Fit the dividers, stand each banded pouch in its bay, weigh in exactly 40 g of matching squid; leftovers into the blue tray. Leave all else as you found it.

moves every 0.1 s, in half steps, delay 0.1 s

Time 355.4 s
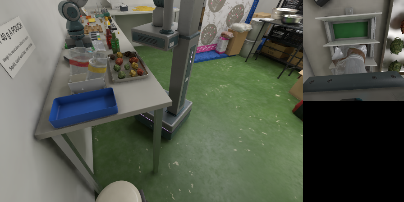C541 R415585420500600500593500536000e467472467

hold
hold
R492478498
R485458494
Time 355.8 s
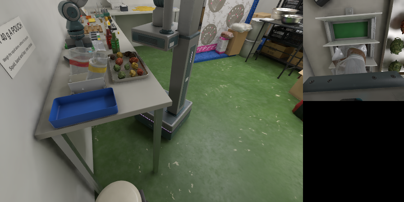C541 R415585420500600500593500536000e467472467

R481446493
R485452494
R490470497
R496488499
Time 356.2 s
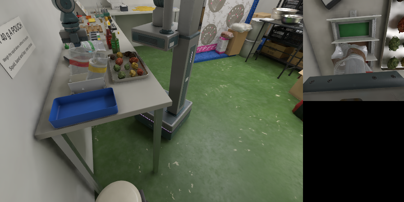C541 R412576419500600500593500536000e467470469

hold
hold
hold
hold
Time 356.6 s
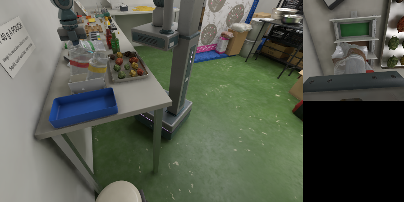C541 R412574419500600500593500536000e467470470

hold
hold
hold
hold
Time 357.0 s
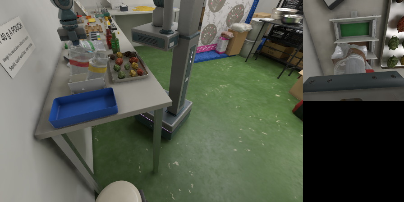C541 R412574419500600500593500536000e467470470

hold
hold
hold
hold
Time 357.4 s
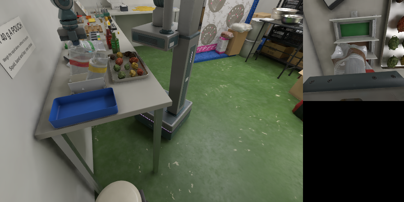C541 R412574419500600500593500536000e467470470

hold
hold
hold
hold
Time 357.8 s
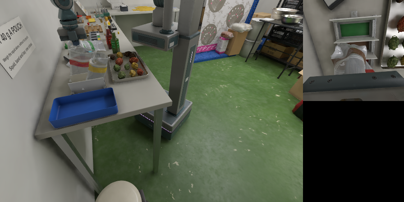C541 R412574419500600500593500536000e467470470

hold
hold
hold
hold
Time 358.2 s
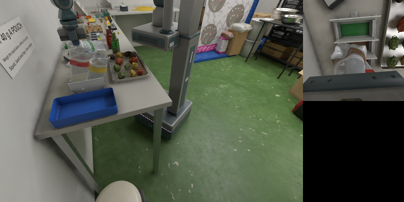C541 R412574419500600500593500536000e467470470

hold
hold
hold
hold
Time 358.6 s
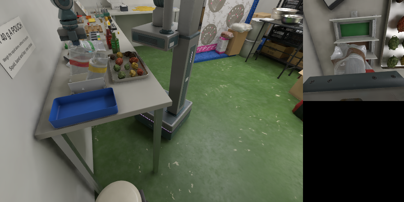C541 R412574419500600500593500536000e467470470

hold
hold
hold
hold
